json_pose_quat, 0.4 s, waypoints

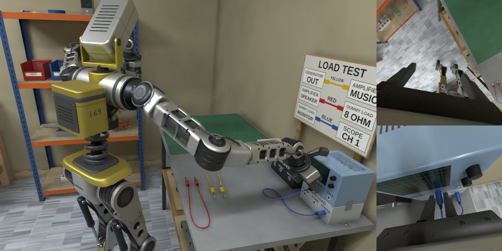R 344 -738 105, 45 -40 -80, -66 -75 0, 21. L 394 247 322, 0 0 -100, 0 -100 0, 110. Base. Camera -534 -800 630, 76 54 -37, 59 -81 3
{"right": {"position": [0.344, -0.738, 0.105], "rotation": [0.111, 0.887, -0.336, 0.297], "gripper": 0.021}, "left": {"position": [0.394, 0.247, 0.322], "rotation": [0.000, 1.000, 0.001, 0.000], "gripper": 0.110}, "base": [0.000, 0.000, 0.000]}

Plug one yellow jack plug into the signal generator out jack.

{"right": {"position": [0.343, -0.736, 0.107], "rotation": [0.112, 0.886, -0.336, 0.298], "gripper": 0.028}, "left": {"position": [0.393, 0.247, 0.322]}}
